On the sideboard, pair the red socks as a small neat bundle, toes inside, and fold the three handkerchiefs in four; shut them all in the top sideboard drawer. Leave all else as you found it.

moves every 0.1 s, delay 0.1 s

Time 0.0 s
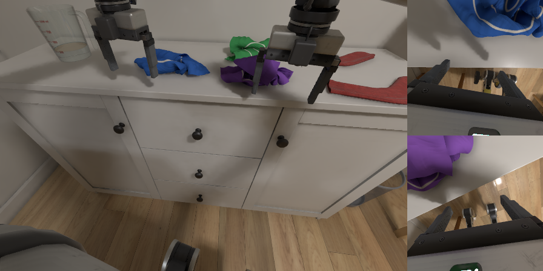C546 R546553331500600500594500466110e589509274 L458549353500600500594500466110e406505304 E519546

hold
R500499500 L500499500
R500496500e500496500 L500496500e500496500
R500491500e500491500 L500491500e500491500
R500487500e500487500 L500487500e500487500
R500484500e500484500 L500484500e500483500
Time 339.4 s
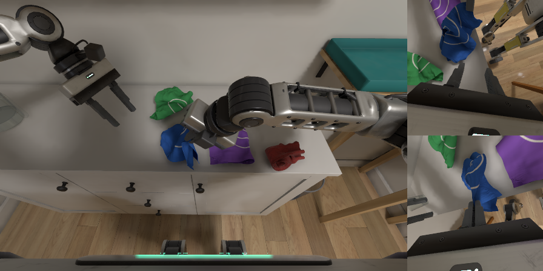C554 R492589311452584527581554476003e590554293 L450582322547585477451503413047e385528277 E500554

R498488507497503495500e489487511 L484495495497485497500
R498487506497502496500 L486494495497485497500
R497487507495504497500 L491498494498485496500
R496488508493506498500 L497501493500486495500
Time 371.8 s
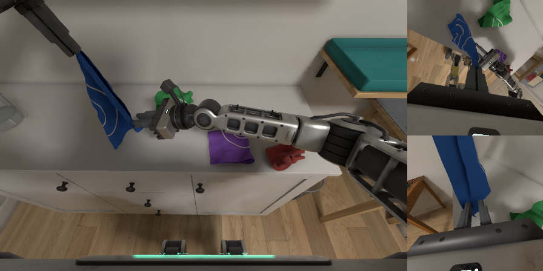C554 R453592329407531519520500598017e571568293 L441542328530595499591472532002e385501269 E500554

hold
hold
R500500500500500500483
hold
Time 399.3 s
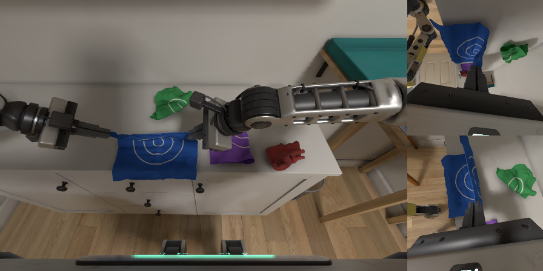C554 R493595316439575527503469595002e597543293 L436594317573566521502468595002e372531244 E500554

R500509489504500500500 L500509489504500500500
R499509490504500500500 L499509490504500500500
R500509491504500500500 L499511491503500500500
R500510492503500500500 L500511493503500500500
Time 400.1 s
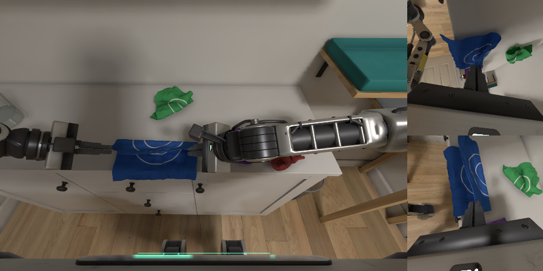C554 R492603308439572535503459591002e597553290 L436603310573563527502458591002e371530239 E500554

R500510493503500500500 L500511494503500500500
R500509493503500499500 L500510494503500500500
R500506496 L500506496
L500502499
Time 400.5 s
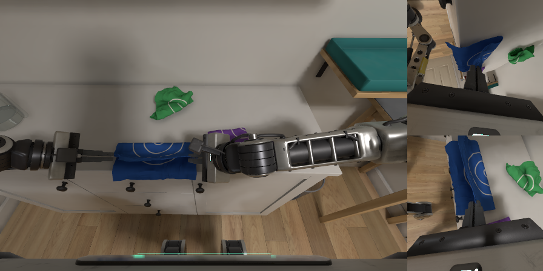C554 R492607306440571538503455589002e597558287 L436608307573562530502454589002e371531239 E500554

hold
hold
L500500500
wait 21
Le500500500
Le500500500
Le500500500
Le500500500
Le500500500
Le501519486
Le502527480
Le504537473
Le506547467
R500501499 L500501499501500500500e503530477
R500505497502500500500 L500505496e500502497
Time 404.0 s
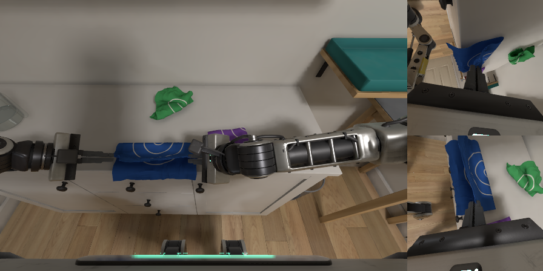C554 R492607306440571538503455589002e597558287 L436608307573562530502454589002e371531239 E500554

R500508494e500506497 L500508492503500500500
R500508493502500501500 L501509490503500500500
R501508494503500500500 L501509491503500500500
R501510494503500500500 L501510492
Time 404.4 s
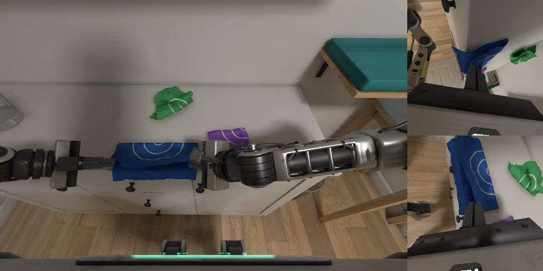C554 R492611303440569540503453588002e597561286 L436611304573561532502452587002e371531238 E500554

R501509494503500500500 L501509492502500500500
R501510494503500500500 L501511492503500500500e500502500
R501511494503500500500 L501512492504500500500e500504500
R500512494504500500500 L500512492504500500500e500506499
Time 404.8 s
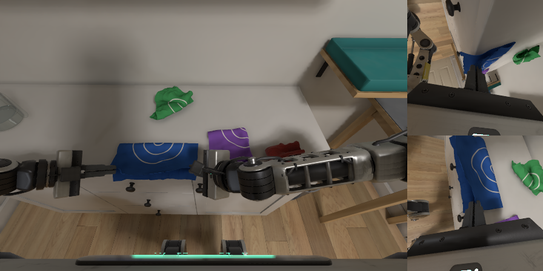C554 R493614301440567543503449586002e597565283 L437615301573559534502448585002e371531238 E500554

R500510494 L500510494503500500500
Re499500495
R500500500501500500500e499491496
R500499500e498487494 L500499500
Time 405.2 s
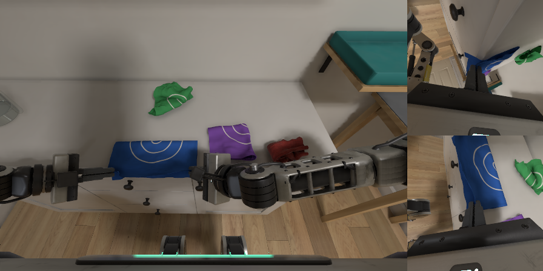C554 R493613299440566545503446584002e597566282 L437613299573558536502445584002e371530236 E500554

Re498491492
R500500500500500499500e498492491
Re498493491
Re498493491
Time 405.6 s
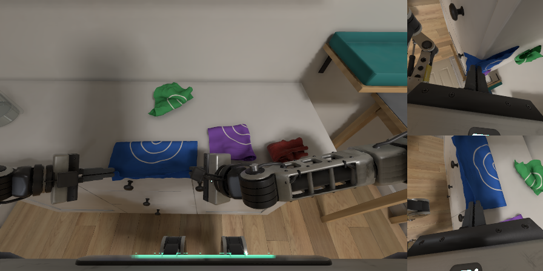C554 R493613299440566545503446584002e597565282 L437614299573558536502445584002e371530236 E500554

Re498493491
Re498493491
Re498493492
Re498493492
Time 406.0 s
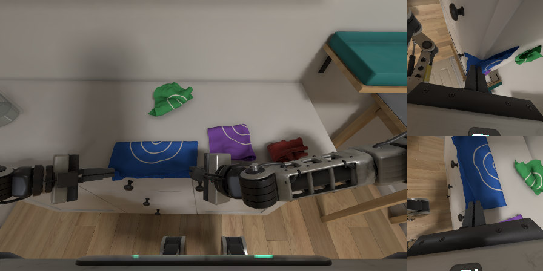C554 R493613299440566545503446584002e597565282 L437614299573558536502445584002e371530236 E500554

Re498493492
Re498493492
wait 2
R501498499500500500514 L498498499500500500514e501500495
R502495498 L497496499
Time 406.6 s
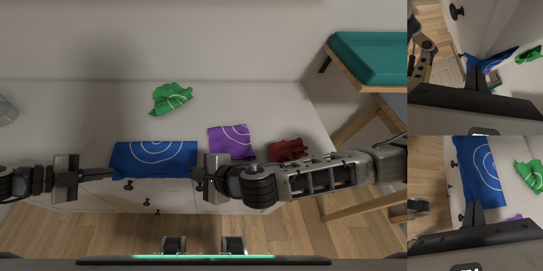C554 R493613299440566545503446584002e597565282 L437614299573558536502445584002e371530236 E500554

L498496499
hold
hold
hold
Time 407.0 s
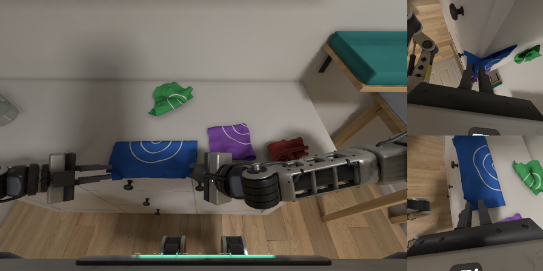C554 R493611298440566545503446584016e597565283 L436612298573558536502445584016e371529234 E500554

hold
hold
hold
R503496497500500500504 L496497497500500500504
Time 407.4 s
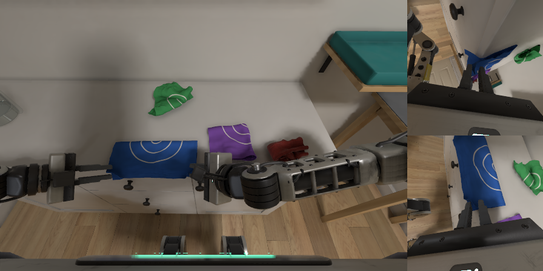C554 R493611298440566545503446584016e597565283 L436612298573558536502445584016e371529234 E500554

R506493494500500500507 L493494494500500500507
R508491492 L491493493
R507492492500500500504 L491493494500500500504
R507492493 L491492494
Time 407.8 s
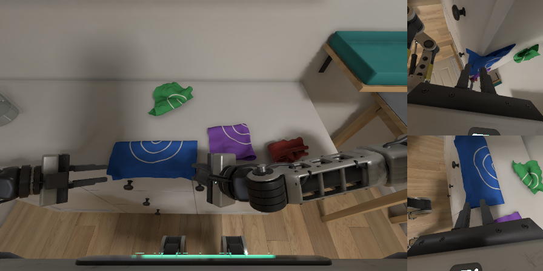C554 R495609296440566545503446584023e600564282 L433610296573558536502445584023e371528230 E500554

R507492493500500500503 L492492493500500500503
R507492492 L492493493
R507492493 L492494494
R504495496 L495496496
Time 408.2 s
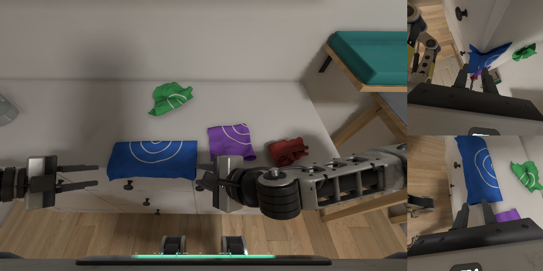C554 R499605293440566545503446584030e603562280 L430607294573558536502446584030e371525225 E500554

hold
L500500500
hold
hold
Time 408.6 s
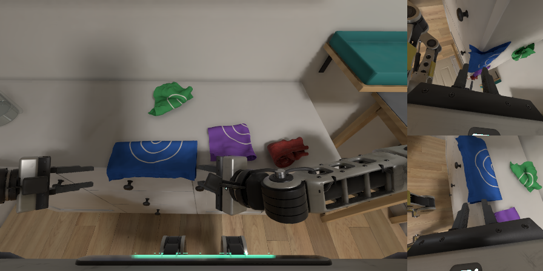C554 R500604292440566545503446584030e604562279 L428606293573558536502446584030e372524223 E500554

hold
R500501500495504504500
R500502499491507508503
R501503499489508510500
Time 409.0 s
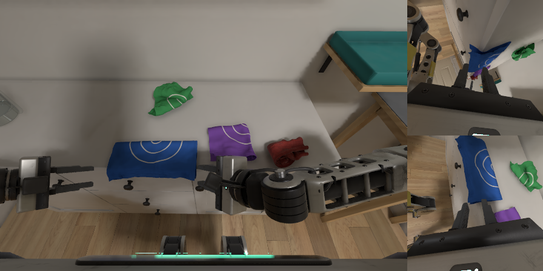C554 R500604292439566544506448585030e604562279 L428606293573558536502446584030e372524223 E500554

R501503500488508510500
R500503500488508509500
R500503500489508509500
R501503499489509510500
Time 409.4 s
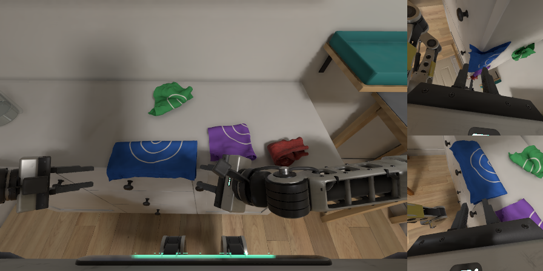C554 R500605292435564541523465591033e607563274 L428606293573558536502446584030e372524223 E500554

R501503500489509510503
R500503500488508510500
R500503500488508510500
R500503500489508509500
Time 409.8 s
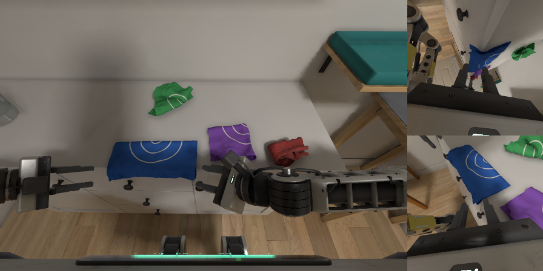C554 R500607292431561539538485591036e610565269 L428606293573558536502446584030e372524223 E500554

R501503499489508509503
R500502499489508510500
R500502500489508510500e504502491
R501503500489508509500
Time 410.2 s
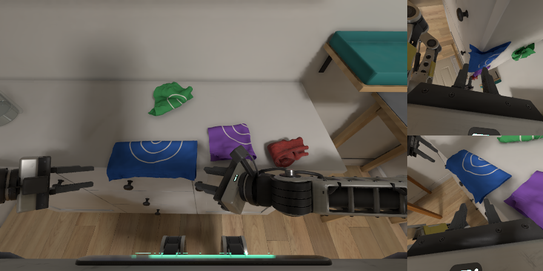C554 R500608291427557537550507587039e611567263 L428606293573558536502446584030e372524223 E500554

R501503500489508509500
R500503500489508510500
R500503500488508510504
R500503499488508510500
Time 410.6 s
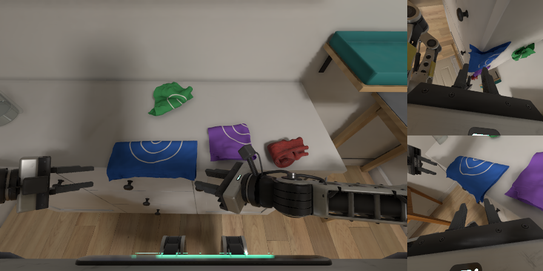C554 R500609292423553537557528577039e613569259 L428606293573558536502446584030e372524223 E500554

R501503499489508509500
R501503500489509509500
R500502500489509510500
R500502500489508510500
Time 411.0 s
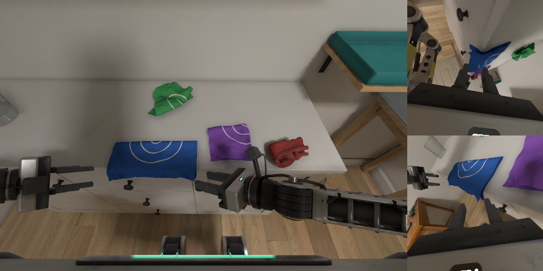C554 R500610291421548538560549563043e613572253 L428606293573558536502446584030e372524223 E500554

R500503500489508509503
R500503500488508509500
R500503499489508510500
R501503500489508510500
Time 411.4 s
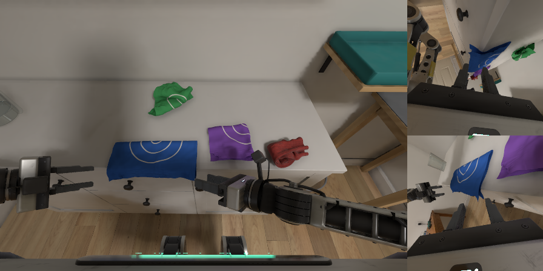C554 R500611291419543540558567546046e612575247 L428606293573558536502446584030e372524223 E500554

R501503500489508510503
R500502500489509510500
R500503499488509509500
R500503499488508509500
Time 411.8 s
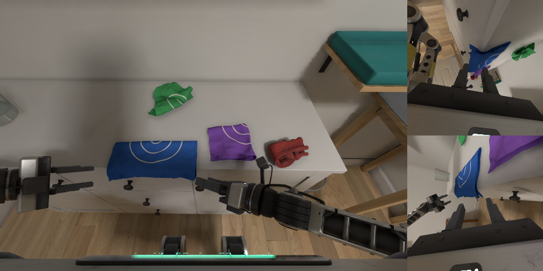C554 R501612291418537544552581527049e611578239 L428606293573558536502446584030e372524223 E500554

R501503500490507509500
R500502500494505506500
hold
hold
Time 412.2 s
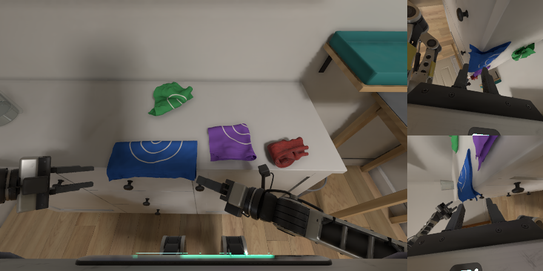C554 R501614291419534547543590509049e608581233 L428606293573558536502446584030e372524223 E500554

hold
R494502503e493499504 Le499496505
R487505507e487504508
R484507509e484509509
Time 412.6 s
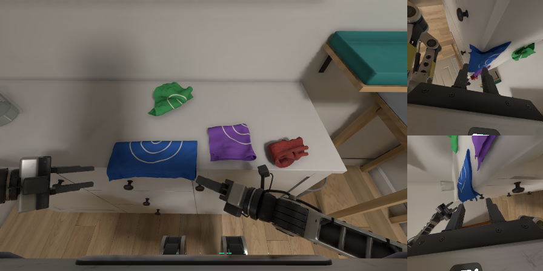C554 R500615291419534547543590509049e607582233 L428607293573558536502446584030e371525224 E500554

R484507508
R484506508
R486506508
R491504505
